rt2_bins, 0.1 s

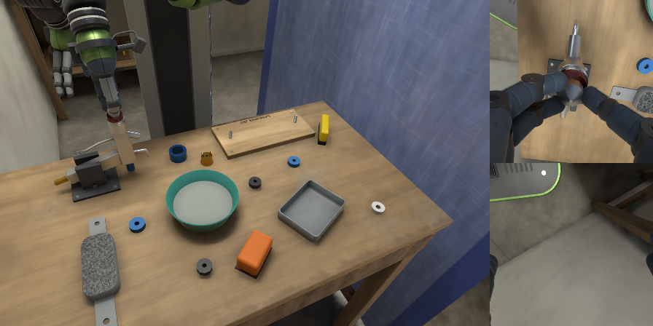R 156 -221 106, 18 0 -98, 98 0 18, 126, tips 0 -75 146, 12 74 147, -12 74 147. L 395 -44 193, 0 -1 -100, 90 44 -1, 11, tips 0 16 144, 12 -12 145, -12 -12 145. Camera 923 180 563, -71 6 -70, 3 100 6

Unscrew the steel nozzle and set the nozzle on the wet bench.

0 128 128 128 128 128 128 0 128 128 128 128 128 128 128 128 128 128 128 128 128 129 161 255 128 131 130 128 125 130 128 125 129
